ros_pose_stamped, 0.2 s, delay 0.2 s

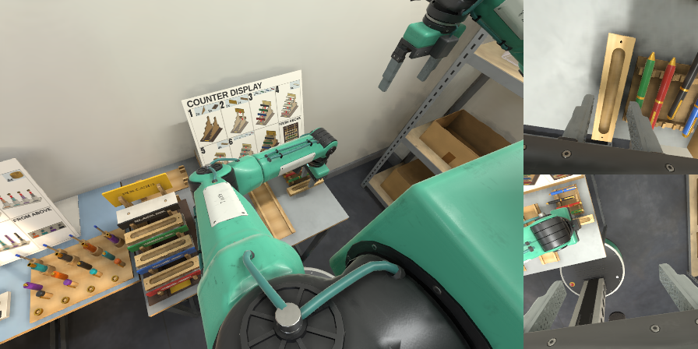R 437 -246 1254, 0 0 -100, 0 -100 0, 110. L 477 -108 833, -1 0 -100, 100 6 -1, 40. Base. Camera 120 272 1580, 49 -25 -83, -39 -92 5
right_pose: {position: {x: 0.4372, y: -0.2458, z: 1.2542}, orientation: {x: -1.000, y: 0.000, z: 0.001, w: 0.001}}
right_gripper: {position: 0.1100}
left_pose: {position: {x: 0.4766, y: -0.1075, z: 0.8334}, orientation: {x: -0.687, y: -0.726, z: 0.003, w: 0.001}}
left_gripper: {position: 0.0395}
base: {forward: 0.0000, left: 0.0000, turn_left: 0.000}

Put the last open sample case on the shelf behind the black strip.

right_pose: {position: {x: 0.4372, y: -0.2460, z: 1.2541}, orientation: {x: -1.000, y: 0.000, z: 0.000, w: 0.000}}
left_pose: {position: {x: 0.4766, y: -0.1070, z: 0.8196}, orientation: {x: -0.687, y: -0.726, z: 0.003, w: 0.000}}
base: {forward: 0.0001, left: 0.0000, turn_left: 0.000}
